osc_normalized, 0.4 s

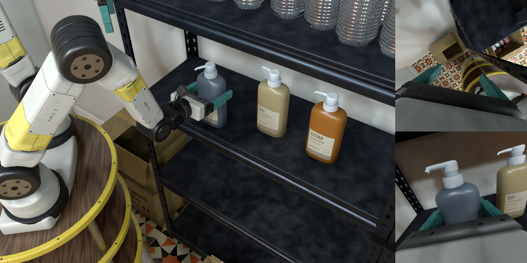R 622 125 120, 72 67 -17, 68 -73 0, 90. L 317 379 257, 0 0 -100, 0 -100 0, 110. Camera 519 -873 931, 2 71 -70, 99 -11 -8

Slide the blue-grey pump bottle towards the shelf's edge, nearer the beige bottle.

[-0.001, -0.003, -0.012, 0.000, 0.000, 0.000, -1.00, 0.000, 0.000, 0.000, 0.000, 0.000, 0.000, -1.00]
